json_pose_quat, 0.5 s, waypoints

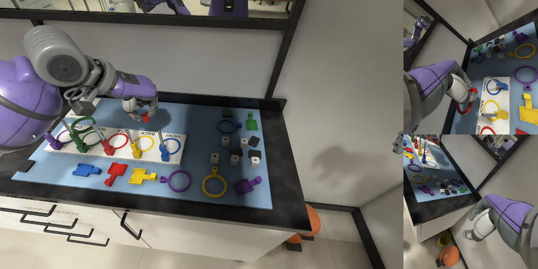R 345 -371 204, 0 0 -100, 84 54 0, 17, tips 15 24 124, 15 69 125, 7 43 74, -10 40 66. L 441 190 168, 17 13 -98, -62 79 0, 3, tips 15 -33 124, 16 -57 125, 7 -45 63, -10 -43 56. Base. Head 6 49. Camera 105 8 497, 65 7 -75, 10 -99 0
{"right": {"position": [0.345, -0.371, 0.204], "rotation": [0.000, -0.479, -0.878, -0.003], "gripper": 0.017, "thumb": [0.015, 0.024, 0.124], "index": [0.015, 0.069, 0.125], "middle": [0.007, 0.043, 0.074], "ring": [-0.010, 0.040, 0.066]}, "left": {"position": [0.441, 0.190, 0.168], "rotation": [0.101, -0.325, 0.940, 0.036], "gripper": 0.003, "thumb": [0.015, -0.033, 0.124], "index": [0.016, -0.057, 0.125], "middle": [0.007, -0.045, 0.063], "ring": [-0.010, -0.043, 0.056]}, "base": [0.000, 0.000, 0.000], "head": [0.104, 0.853]}

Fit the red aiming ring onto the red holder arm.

{"right": {"position": [0.345, -0.372, 0.204], "rotation": [0.000, -0.479, -0.878, -0.002], "middle": [0.007, 0.044, 0.074]}, "left": {"position": [0.413, 0.309, 0.191], "rotation": [0.102, -0.046, 0.994, -0.002], "gripper": 0.000, "thumb": [0.017, -0.048, 0.119], "index": [0.019, -0.040, 0.119]}, "head": [0.102, 0.850]}
